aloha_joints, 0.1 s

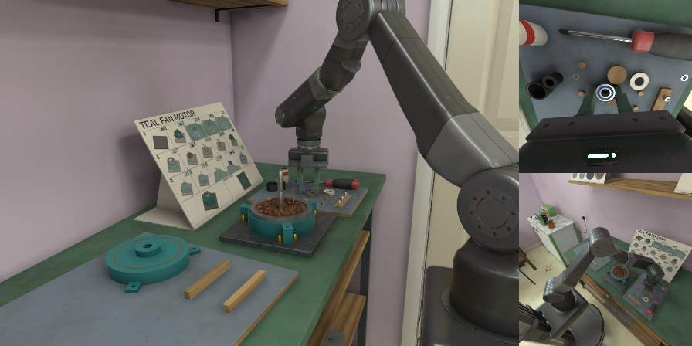R joints 37 54 67 0 59 44, 501 -415 27, 1 0 -100, -99 -16 -1, 34. Torso joints 454. Base. Camera 187 648 403, 39 -88 -28, -92 -40 -3
[0.648, 0.934, 1.176, 0.006, 1.026, 0.763, 0.31, 0.454, 0.000, 0.000, 0.000]

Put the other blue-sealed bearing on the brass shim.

[0.645, 0.901, 1.176, 0.005, 1.059, 0.766, 0.00, 0.454, 0.000, 0.000, 0.000]
